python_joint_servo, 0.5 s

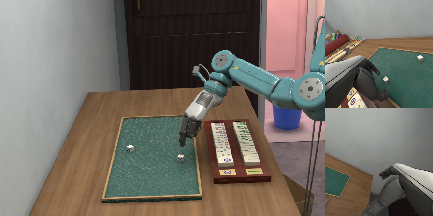R joints 124 -2 -59 66 68 -114 61, 470 24 1391, 0 0 -100, 100 0 0, 96, tips 15 -12 123, 21 106 124, 4 106 125. L joints 13 41 -23 112 1 -99 113, 442 390 870, 29 -5 -96, -14 -99 1, 34, tips 15 -13 124, 15 -80 125, 7 -43 74. Torso joints 357. Base. Camera 33 1584 1424, 35 -87 -35, -93 -36 -5
right.servo_j([2.161, -0.039, -1.035, 1.149, 1.188, -1.990, 1.065])
right.gripper.move(0.096)
right.move_thumb(0.015, -0.012, 0.123)
right.move_index(0.021, 0.106, 0.124)
right.move_middle(0.004, 0.106, 0.125)
left.servo_j([0.228, 0.714, -0.401, 1.961, 0.016, -1.727, 1.967])
left.gripper.move(0.034)
left.move_thumb(0.015, -0.013, 0.124)
left.move_index(0.015, -0.080, 0.125)
left.move_middle(0.007, -0.043, 0.074)
torso.move(0.357)
base.move(0.000, 0.000, 0.000)

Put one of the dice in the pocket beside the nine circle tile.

right.servo_j([2.160, -0.038, -1.035, 1.149, 1.188, -1.989, 1.065])
left.servo_j([0.395, 0.592, -0.400, 1.704, -0.020, -1.879, 2.011])
left.move_thumb(0.015, -0.012, 0.124)
